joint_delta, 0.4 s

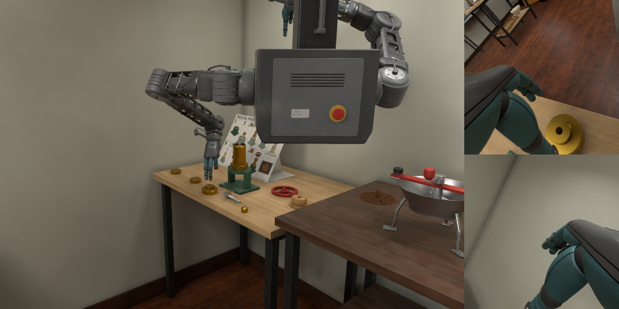R joints 125 16 -75 93 57 -102 80, 517 15 694, 52 1 -85, 84 -19 51, 96, tips 15 -12 123, 21 106 124, 4 106 125, -13 107 122. L joints 92 55 -123 96 -69 88 34, 389 338 89, 0 0 -100, 100 -1 0, 93, tips 15 8 124, 24 -100 125, 6 -101 126, -10 -41 66. Torso joints 406. Base. Camera -1128 221 564, 97 1 -25, 1 -100 0

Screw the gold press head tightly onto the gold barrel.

Rt500500500i500500500r500500500 L489496499494494489497499t500500500i500499500m500500500r500500500 B500500500
